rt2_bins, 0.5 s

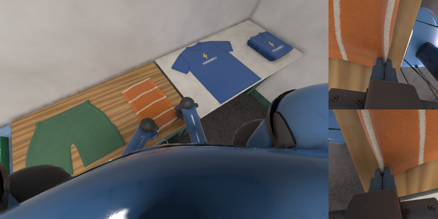R 379 -183 216, 10 4 -99, 94 34 11, 6. L 292 22 215, 5 -4 -100, -94 -34 -4, 6. Base. Camera 90 -12 988, 42 -9 -90, -20 -98 0

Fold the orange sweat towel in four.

0 123 126 163 140 92 127 255 125 127 163 108 105 133 255 128 128 128
